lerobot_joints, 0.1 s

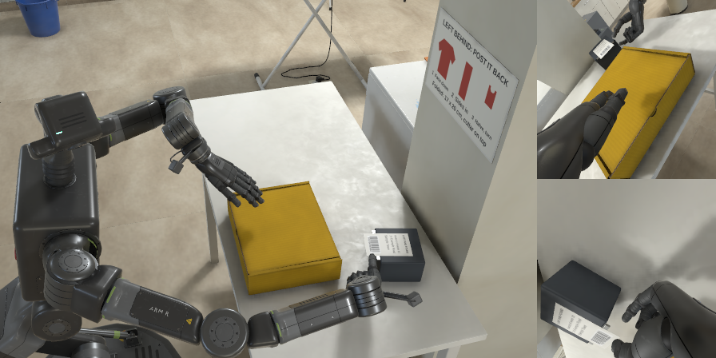R joints 84 31 -56 41 106 -73 113, 735 -209 76, 40 91 -6, -2 -5 -100, 14, tips 15 26 125, 16 67 125, 6 44 74, -10 40 66, -22 39 60. L joints 92 33 -64 128 68 -97 61, 415 54 125, -6 3 -100, -90 43 7, 29, tips 56 -104 75, 27 -143 96, 4 -153 102, -18 -145 98, -40 -123 86. Torso joints 175. Base. Camera 256 -1066 1187, 19 73 -66, 97 -25 0
{"right_j1.pos": 83.7, "right_j2.pos": 31.3, "right_j3.pos": -55.6, "right_j4.pos": 41.2, "right_j5.pos": 106.3, "right_j6.pos": -72.7, "right_j7.pos": 113.0, "right_grip.pos": 15, "right_thumb_x.pos": 15.0, "right_thumb_y.pos": 26.3, "right_thumb_z.pos": 124.6, "right_index_x.pos": 15.5, "right_index_y.pos": 67.4, "right_index_z.pos": 125.5, "right_middle_x.pos": 6.2, "right_middle_y.pos": 43.5, "right_middle_z.pos": 74.5, "right_ring_x.pos": -9.8, "right_ring_y.pos": 40.2, "right_ring_z.pos": 66.4, "right_little_x.pos": -21.6, "right_little_y.pos": 39.4, "right_little_z.pos": 59.6, "left_j1.pos": 92.4, "left_j2.pos": 33.5, "left_j3.pos": -63.8, "left_j4.pos": 128.4, "left_j5.pos": 67.9, "left_j6.pos": -97.2, "left_j7.pos": 61.4, "left_grip.pos": 31, "left_thumb_x.pos": 55.6, "left_thumb_y.pos": -103.8, "left_thumb_z.pos": 74.7, "left_index_x.pos": 26.8, "left_index_y.pos": -143.1, "left_index_z.pos": 96.5, "left_middle_x.pos": 4.5, "left_middle_y.pos": -153.4, "left_middle_z.pos": 101.9, "left_ring_x.pos": -17.6, "left_ring_y.pos": -144.6, "left_ring_z.pos": 97.5, "left_little_x.pos": -40.3, "left_little_y.pos": -122.7, "left_little_z.pos": 85.5, "t1.pos": 174.8, "forward.pos": 0.0, "left.pos": 0.0, "turn_left.pos": 0.0}

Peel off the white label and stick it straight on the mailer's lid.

{"right_j1.pos": 83.8, "right_j2.pos": 30.5, "right_j3.pos": -55.7, "right_j4.pos": 40.9, "right_j5.pos": 105.9, "right_j6.pos": -72.3, "right_j7.pos": 113.5, "right_grip.pos": 15, "right_thumb_x.pos": 15.1, "right_thumb_y.pos": 26.3, "right_thumb_z.pos": 124.7, "right_index_x.pos": 15.4, "right_index_y.pos": 67.7, "right_index_z.pos": 125.5, "right_middle_x.pos": 6.2, "right_middle_y.pos": 43.5, "right_middle_z.pos": 74.5, "right_ring_x.pos": -9.8, "right_ring_y.pos": 40.2, "right_ring_z.pos": 66.5, "right_little_x.pos": -21.1, "right_little_y.pos": 39.7, "right_little_z.pos": 59.2, "left_j1.pos": 92.4, "left_j2.pos": 33.5, "left_j3.pos": -63.8, "left_j4.pos": 128.4, "left_j5.pos": 67.9, "left_j6.pos": -97.2, "left_j7.pos": 61.4, "left_grip.pos": 30, "left_thumb_x.pos": 55.8, "left_thumb_y.pos": -104.2, "left_thumb_z.pos": 74.8, "left_index_x.pos": 26.8, "left_index_y.pos": -143.0, "left_index_z.pos": 96.6, "left_middle_x.pos": 4.6, "left_middle_y.pos": -153.3, "left_middle_z.pos": 102.0, "left_ring_x.pos": -17.5, "left_ring_y.pos": -144.4, "left_ring_z.pos": 97.8, "left_little_x.pos": -40.1, "left_little_y.pos": -122.0, "left_little_z.pos": 85.9, "t1.pos": 174.8, "forward.pos": -0.2, "left.pos": 0.0, "turn_left.pos": 0.0}
